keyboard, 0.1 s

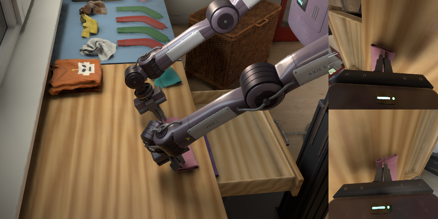R 17 925 1035, 49 87 -6, 86 -47 21, 3. L 78 922 819, 41 87 29, -85 48 -21, 3. Base. Camera 1717, 2 65 76, 100 -3 0

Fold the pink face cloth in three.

R> r1 x3 L> r1 x3
